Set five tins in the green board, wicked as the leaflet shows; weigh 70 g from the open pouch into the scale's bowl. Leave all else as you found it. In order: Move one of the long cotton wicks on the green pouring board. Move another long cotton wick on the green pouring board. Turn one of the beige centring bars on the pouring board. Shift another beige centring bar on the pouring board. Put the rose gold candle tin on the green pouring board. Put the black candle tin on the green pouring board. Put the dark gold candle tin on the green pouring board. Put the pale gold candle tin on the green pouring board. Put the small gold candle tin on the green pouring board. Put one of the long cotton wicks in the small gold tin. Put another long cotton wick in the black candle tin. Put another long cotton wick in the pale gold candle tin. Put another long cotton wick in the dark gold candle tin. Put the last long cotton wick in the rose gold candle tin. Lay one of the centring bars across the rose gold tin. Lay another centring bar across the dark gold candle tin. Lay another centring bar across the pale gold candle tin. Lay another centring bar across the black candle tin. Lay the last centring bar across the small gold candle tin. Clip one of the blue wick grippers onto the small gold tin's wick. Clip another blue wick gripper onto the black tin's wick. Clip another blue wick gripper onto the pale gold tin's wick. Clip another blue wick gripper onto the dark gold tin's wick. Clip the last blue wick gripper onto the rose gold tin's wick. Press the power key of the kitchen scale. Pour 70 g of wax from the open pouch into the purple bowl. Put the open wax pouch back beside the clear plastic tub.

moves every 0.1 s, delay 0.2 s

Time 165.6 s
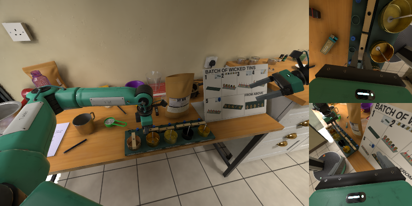C538 R609573362428564526534500594100e645528254 L489620347500600500520500402015e396567340 E518538

L503467497500501500500
L502480497500507500500
L500491497500514500500e502495502
L499496498500518500500e501497500
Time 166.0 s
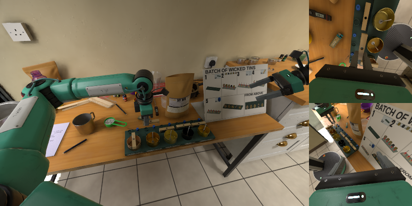C538 R609573362428564526534500594100e645528254 L490605346500600500520500402015e397562341 E518538

L499496498500519500500e499497500
L499497497500518500500
L500497497500518500500
L500497498500519500500
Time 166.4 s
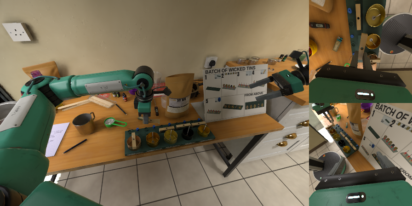C538 R609573362428564526534500594100e645528254 L490602345500600500496500400015e398560341 E518538

L500497498500519500500
L500497498500519500500
L500497497500519500500
L500497497500518500500
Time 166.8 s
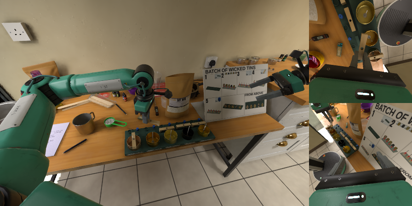C538 R609573362428564526534500594100e645528254 L490601345500600500466500406015e398560341 E518538

L500497497500518500500
L500498497500519500500
L501499496500519499500
L501500496500519499500
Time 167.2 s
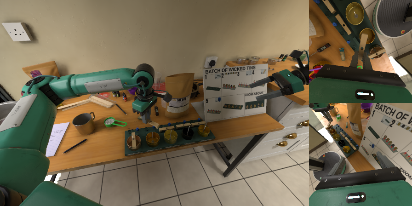C538 R609573362428564526534500594100e645528254 L490600344500600500442500419015e399560341 E518538

L501500496500519500500
L501499496500519500500
L501499496500518500500
L500500496500518500500e502499501
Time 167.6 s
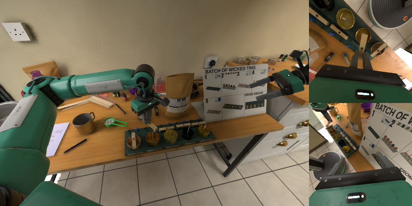C538 R609573362428564526534500594100e645528254 L491600342500600500421500439015e399561342 E518538

L500500496500519500500e501499501
L501499497500519500500e502500501
L501500497500518500500
L501501496500513500500
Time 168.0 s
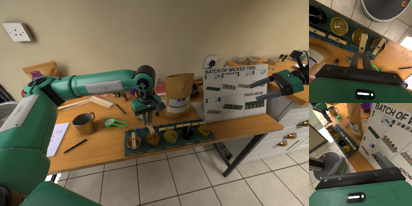C538 R609573362428564526534500594100e645528254 L491600341500600500407500462015e400561342 E518538

L501503495500508500500
L501504496500504500500
L501504497
hold
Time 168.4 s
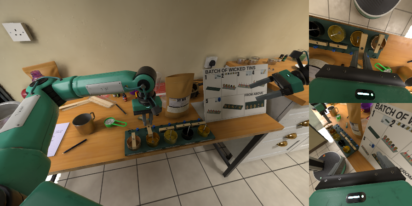C538 R609573362428564526534500594100e645528254 L492602340500600500402500479015e400562342 E518538

hold
hold
L506501500
L512502500
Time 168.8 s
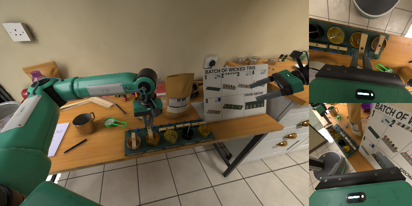C538 R609573362428564526534500594100e645528254 L492602339500600500402500479015e401562342 E518538

L510503500
L503505499
L498511499
L498518499
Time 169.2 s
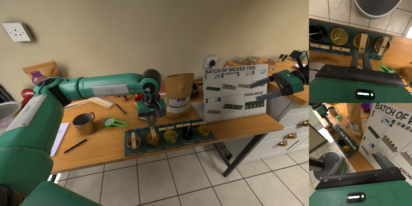C538 R609573362428564526534500594100e645528254 L496604340500600500402499479015e404562344 E518538

L499521499
L499521498
L499513499
L499506499
